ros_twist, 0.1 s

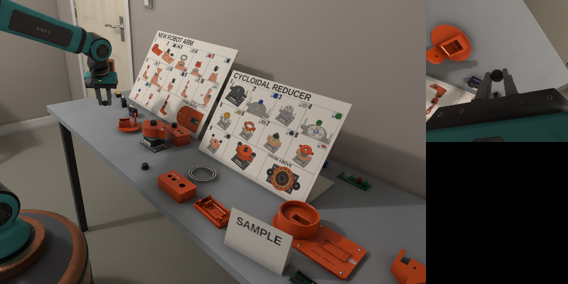R 532 -50 92, 19 13 -97, -54 84 0, 25. Camera -305 -900 508, 81 36 -45, 43 -90 5

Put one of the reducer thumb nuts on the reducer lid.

twist: {linear: {x: -0.057, y: -0.223, z: 0.065}, angular: {x: -0.11, y: 0.15, z: 0.62}}
gripper: {position: 0.000}
